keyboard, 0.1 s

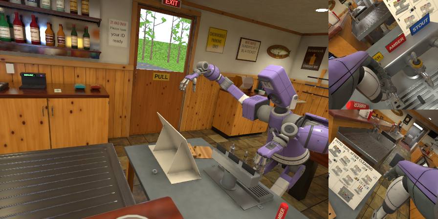R 212 246 1339, -7 99 -12, -82 -12 -56, 96, tips 15 -12 123, 21 106 124, 4 106 125, -13 107 122. L 547 490 797, 1 100 1, 93 -2 36, 24, tips 15 -24 124, 24 -62 125, 7 -64 125, -10 -40 64. Base. Camera 670, 4 30 95, 99 -12 0

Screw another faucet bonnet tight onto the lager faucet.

L> w1 e10 x15 thumb 0 -3 -1 index 0 2 -1 middle -1 2 -1 ring 0 0 -2
